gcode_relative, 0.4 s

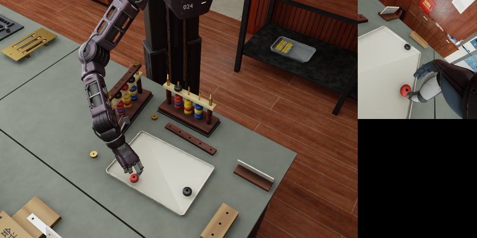R 457 -397 74, 0 1 -100, 94 35 0, 38, tips 13 14 105, 20 65 106, 6 65 106, -8 34 56, -18 33 50. Base. Camera 1113 -507 1061, -61 26 -75, 41 91 -1

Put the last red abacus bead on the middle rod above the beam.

G91 G1 X2.0 Y-3.7 Z-13.8 A0.2 B-0.2 C-1.2 S38.2
